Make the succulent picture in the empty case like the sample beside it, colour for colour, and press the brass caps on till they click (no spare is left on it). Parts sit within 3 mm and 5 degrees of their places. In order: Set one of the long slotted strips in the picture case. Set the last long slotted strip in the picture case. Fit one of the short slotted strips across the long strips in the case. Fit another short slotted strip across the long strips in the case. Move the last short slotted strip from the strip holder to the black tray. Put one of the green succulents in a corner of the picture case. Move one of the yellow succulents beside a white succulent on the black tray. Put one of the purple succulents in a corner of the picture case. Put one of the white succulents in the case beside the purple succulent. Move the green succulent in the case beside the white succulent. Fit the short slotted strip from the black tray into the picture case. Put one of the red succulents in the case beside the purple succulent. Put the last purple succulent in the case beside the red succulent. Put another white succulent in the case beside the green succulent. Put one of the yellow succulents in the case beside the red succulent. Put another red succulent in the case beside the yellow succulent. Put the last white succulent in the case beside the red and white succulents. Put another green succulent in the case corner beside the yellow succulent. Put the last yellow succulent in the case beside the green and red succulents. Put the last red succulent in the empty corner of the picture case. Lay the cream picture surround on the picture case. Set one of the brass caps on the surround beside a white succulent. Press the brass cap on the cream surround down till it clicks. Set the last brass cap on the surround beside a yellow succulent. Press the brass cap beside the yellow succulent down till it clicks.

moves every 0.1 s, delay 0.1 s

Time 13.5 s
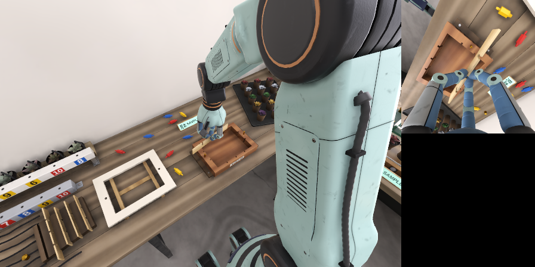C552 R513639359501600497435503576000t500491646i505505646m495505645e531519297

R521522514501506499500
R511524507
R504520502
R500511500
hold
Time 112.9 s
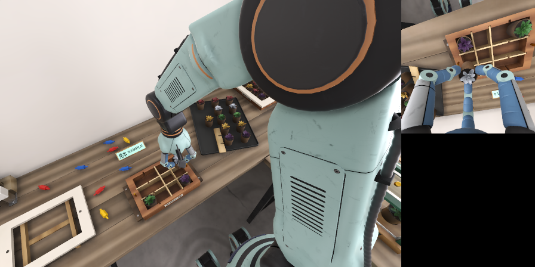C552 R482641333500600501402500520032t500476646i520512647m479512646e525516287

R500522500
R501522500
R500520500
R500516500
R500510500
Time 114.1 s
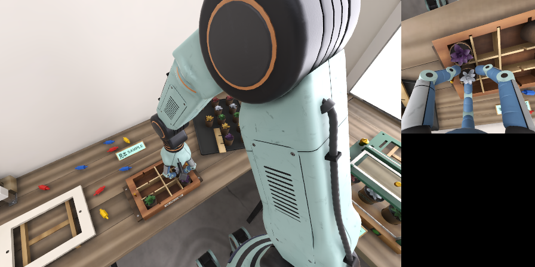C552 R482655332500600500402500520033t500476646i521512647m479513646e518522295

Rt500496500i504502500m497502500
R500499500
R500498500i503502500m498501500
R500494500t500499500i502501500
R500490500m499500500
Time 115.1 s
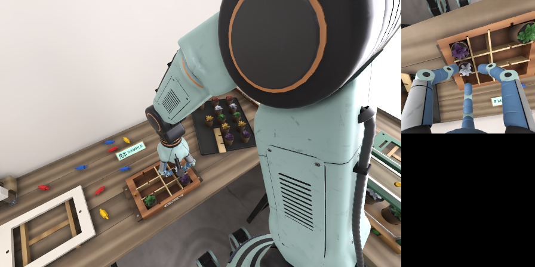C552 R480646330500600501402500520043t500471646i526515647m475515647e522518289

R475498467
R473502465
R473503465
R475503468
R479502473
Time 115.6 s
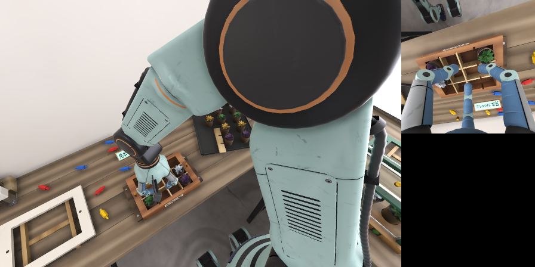C552 R466645312500600501402500520043t500471646i526515647m474515647e518517284

R486502481
R491503488
hold
R499501499
R500500500
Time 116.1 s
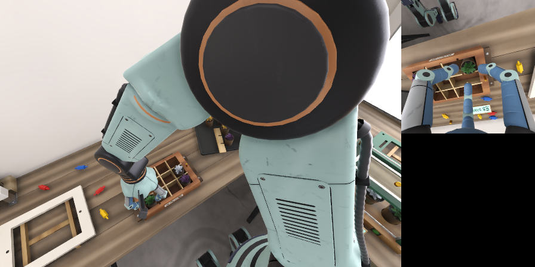C552 R460646305500600501402500520043t500471646i526515647m474515647e515518283

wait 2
R500504500t500499500i501500500m499501500
R500509500
R500513500t500499500
R500515499
R500514499
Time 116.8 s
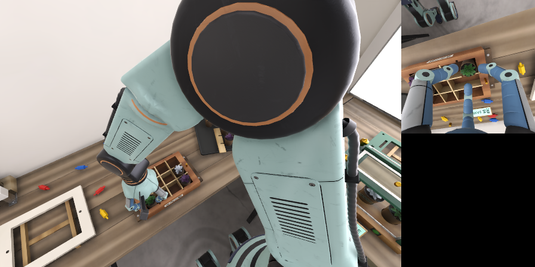C552 R460650305500600500402500520045t500470646i526515647m474515647e512520284

R500510500
R500505500
hold
hold
R500500500t500505500i495497500m504497500
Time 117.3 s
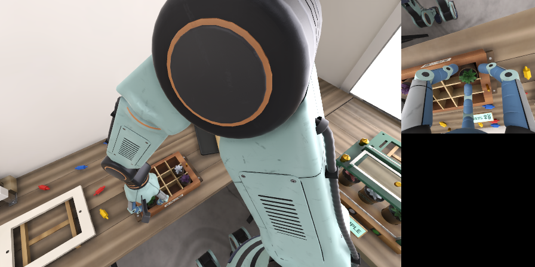C552 R460654305500600500402500520045t500470646i526515647m474515647e509521285

hold
Rt500505500i495497500m504497500
Rt500505500i495497500m505498500
Rt500501500i498499499m501500500
Rt500503498i494497497m505497497
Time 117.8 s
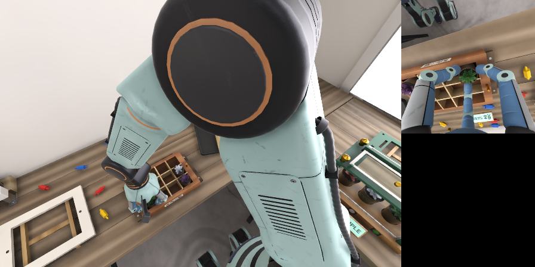C552 R460654305500600500402500520035t500475647i522513648m477513647e509521285

Rt500506497i490494495m509494496
Rt500509497i488493495m512493495
R500499500t500508497
R500494500i490494496m511495496
R500486500
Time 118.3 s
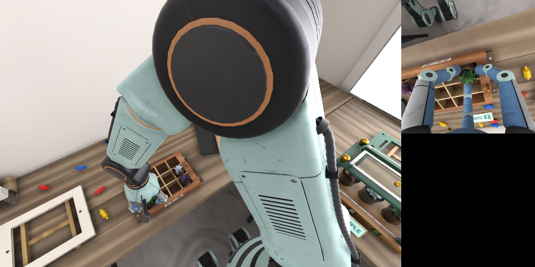C552 R460654305500600500402500520033t500476646i521512646m478512646e509521285

R500476500
R501468501
R504464509
R508466519
R512477532
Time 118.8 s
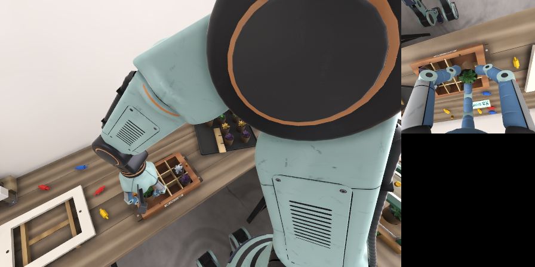C552 R462639307499600501402499520033t500476646i521512646m478512646e519516281

R516492541
R518499547
R518501546
R518502545
R517506542
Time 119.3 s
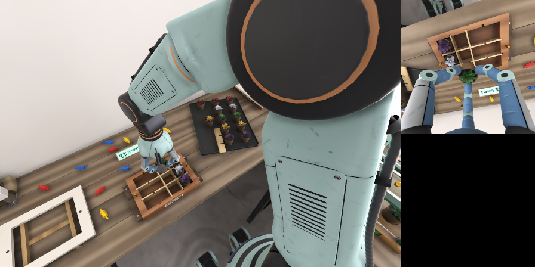C552 R471635330500600500402500520033t500476646i521512646m478512646e523516285

R512515531
R506524516m510493495
R502526506
R501524501
R501523500
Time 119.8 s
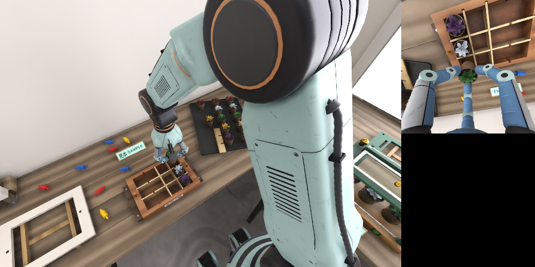C552 R475645341500600500402500520032t500476646i521512646m478512646e519521294

R500522500
R500518500500500500500
R500513500
R500507500
hold
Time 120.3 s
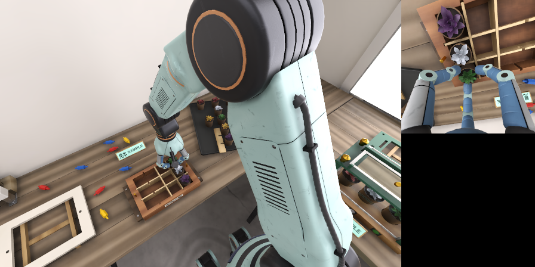C552 R476655341500600500402500520032t500476646i521512646m478512646e514525299

R500500500
hold
Rt500506498i492496497m508496497
R500501500t500502499i497499499m503499499
Rt500499500i501500500m499500500
Rt500497500i503501500m497501500
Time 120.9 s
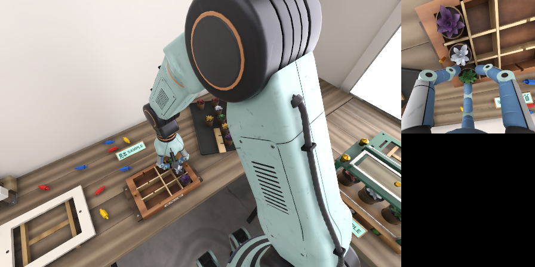C552 R475655341500600500402500520034t500475646i521512646m478512646e514526299

R500500500t500497500i502501500m497501500
R500499500m498501500
R500497500i502502500
R500494500t500499500m500501500
R500490500m500501500
R500485500
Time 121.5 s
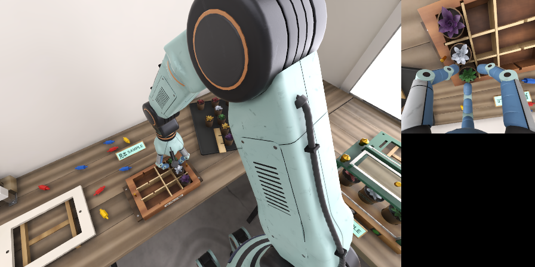C552 R476653341500600500402500520041t500472646i525514647m475514646e515525299

R501482501
R509482507500498500500
R520485515500495500500
R531491524500492500500
R540497531500491500500t500499500
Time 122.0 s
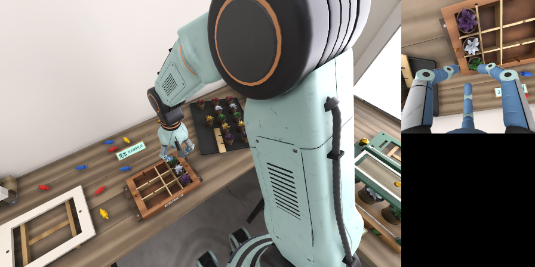C552 R481644346500600500401500515042t500471646i525514647m475514646e520521295

R543499534500490500500
R544500534500489500500
R544500534500490499500
R544500533501490499500
R539500531501490499500
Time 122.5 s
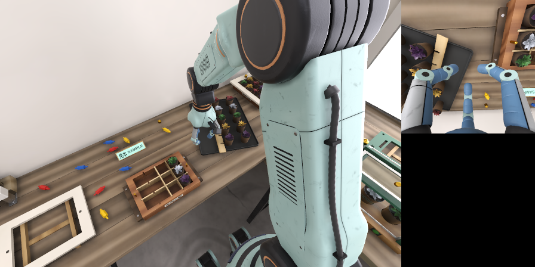C552 R505644364500600499400500496042t500470646i525514647m475514646e527523302

R535501527501490499500
R524502519500493500500
R515503512
R507503506
R502501502
